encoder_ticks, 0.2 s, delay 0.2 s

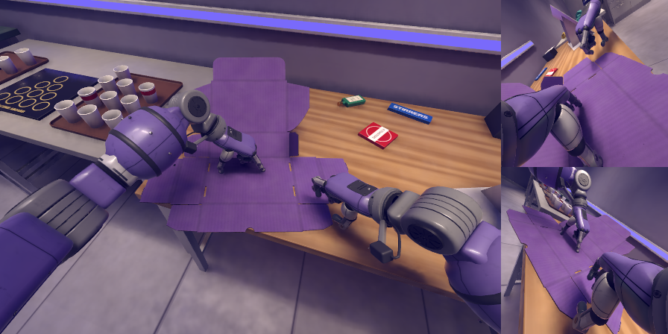R joints 27 51 -16 132 38 -55 14, 435 -172 36, 19 10 -98, 84 49 21, 29, tips 16 16 107, 16 78 108, 6 43 74, -10 40 66. L joints 82 20 -49 71 76 -75 -55, 567 25 14, 3 0 -100, -5 100 0, 68, tips 15 9 123, 15 -106 124, 6 -44 74, -10 -40 66. Torso joints 379. Base. Head 0 49. Camera 179 0 474, 65 0 -76, 0 -100 0
2354,2630,1870,3555,2477,1422,2208,29,16,16,107,16,78,108,6,43,74,-10,40,66,2977,2270,1489,2854,2915,1199,1421,68,15,9,123,15,-106,124,6,-44,74,-10,-40,66,379,0,0,2048,2049,2609

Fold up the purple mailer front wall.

2355,2630,1869,3554,2478,1422,2208,29,16,16,107,16,78,108,6,43,74,-10,39,66,3001,2242,1492,2782,2922,1197,1378,67,15,8,123,16,-105,124,6,-44,75,-10,-40,66,379,-15,0,2050,2050,2609
